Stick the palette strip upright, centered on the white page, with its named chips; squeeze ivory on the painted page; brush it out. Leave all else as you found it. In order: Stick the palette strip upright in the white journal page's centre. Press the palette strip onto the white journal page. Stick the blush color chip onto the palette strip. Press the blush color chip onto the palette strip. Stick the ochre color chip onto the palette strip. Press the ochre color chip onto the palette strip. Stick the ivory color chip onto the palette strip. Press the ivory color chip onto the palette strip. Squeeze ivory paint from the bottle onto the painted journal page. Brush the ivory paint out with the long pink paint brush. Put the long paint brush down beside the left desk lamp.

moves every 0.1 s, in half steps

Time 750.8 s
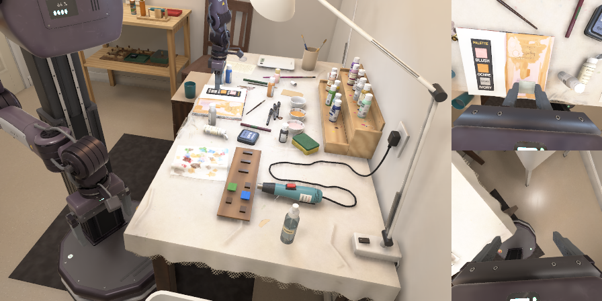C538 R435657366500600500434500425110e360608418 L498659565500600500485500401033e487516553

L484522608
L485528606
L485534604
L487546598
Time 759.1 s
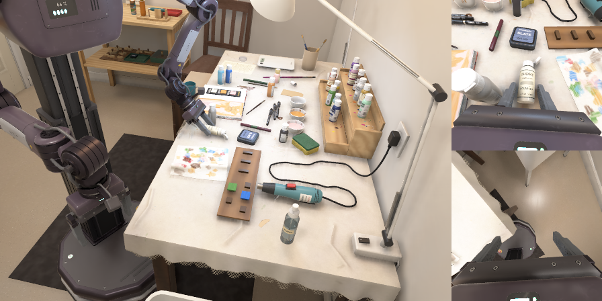C538 R435657366500600500434500425110e360608418 L493685513566572479469501405044e481572546

hold
L499502504500500500497
L499504504500500500496
hold
hold
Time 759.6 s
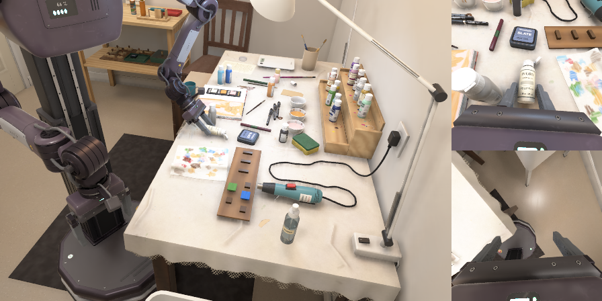C538 R435657366500600500434500425110e360608418 L493685513566572479469501405040e481572546

L499502502498500499497
hold
L499502502500500500497
hold
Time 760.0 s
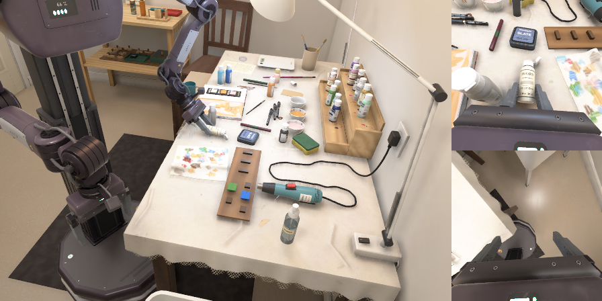C538 R435657366500600500434500425110e360608418 L493685513566572479469500405034e481572546

L501504502500500500497
hold
L501502502
L501488502
L501468502
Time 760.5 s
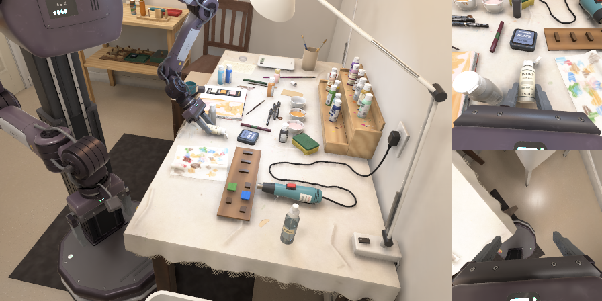C538 R435657366500600500434500425110e360608418 L493682513566572479469500405033e481571546

L499442504
L499418504
L500406506499500502500
L501406511501500504500
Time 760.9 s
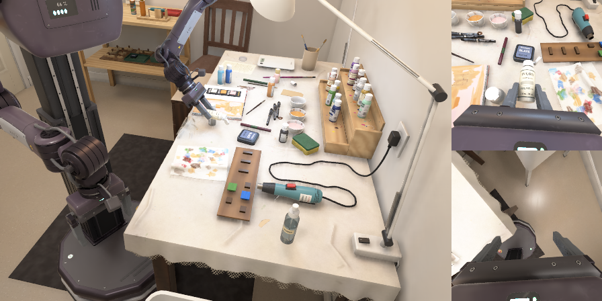C538 R435657366500600500434500425110e360608418 L493664514565573480470500405033e485558551

L503422532504500514500
L504446556508500523500
L504474570508500530500
L505496575509498534500
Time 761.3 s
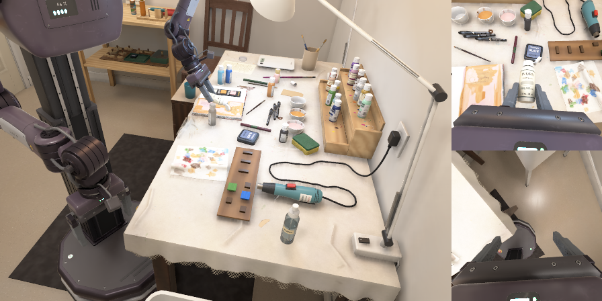C538 R435657366500600500434500425110e360608418 L494654526551585484470500405033e487531555

L504506576510498535500
L503508578510498535500e482424499
L503506580510498535500
L501504580510498535500
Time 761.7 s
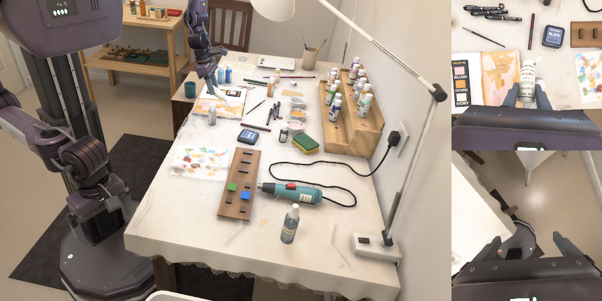C538 R435657366500600500434500425110e360608418 L495654542527596492471500404033e484515554

L502506578510500535500
L502506578510500535500
L502512578510498535500
L503520574509498532500
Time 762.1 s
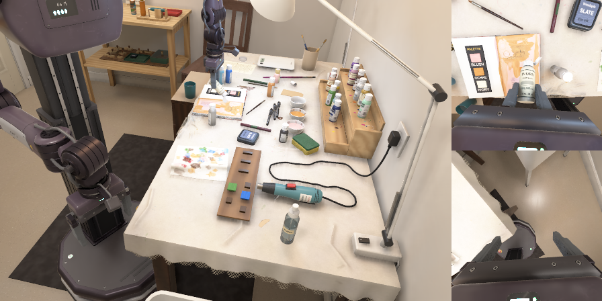C538 R435657366500600500434500425110e360608418 L495656559501600500472500404033e484512553

L502538555507498525500
L501550538506498516500
L498546520503500509500
L500534508
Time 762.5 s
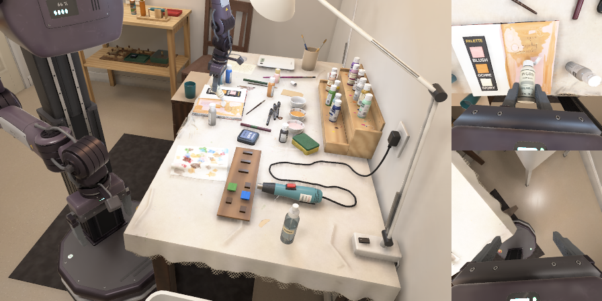C538 R435657366500600500434500425110e360608418 L495665565490599503473500404033e487522554

L499518502
hold
L499504502
hold
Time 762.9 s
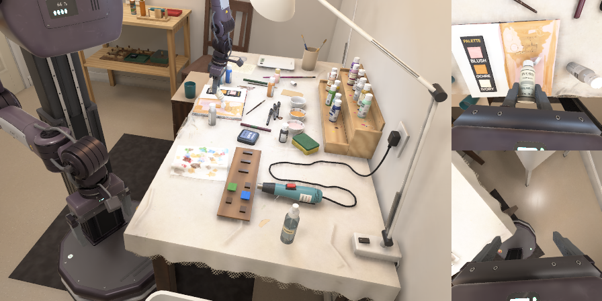C538 R435657366500600500434500425110e360608418 L495666565490599503473500404033e487524554

hold
hold
L499502504500500500496
hold
hold
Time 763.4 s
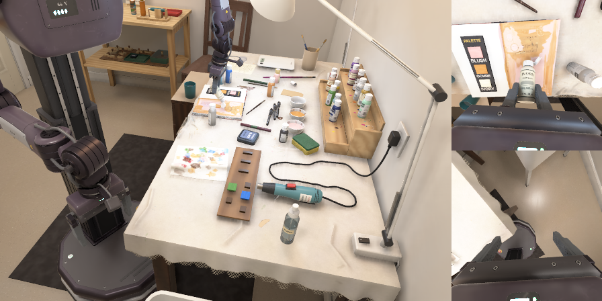C538 R435657366500600500434500425110e360608418 L495666565490599503473501404033e487524554

L501504502
hold
L499504502498500499505
hold
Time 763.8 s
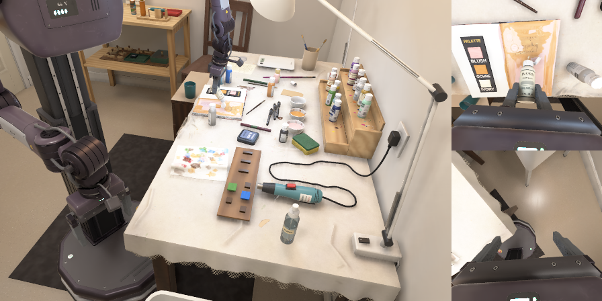C538 R435657366500600500434500425110e360608418 L495666565490599503473500404033e487524554

hold
hold
hold
hold
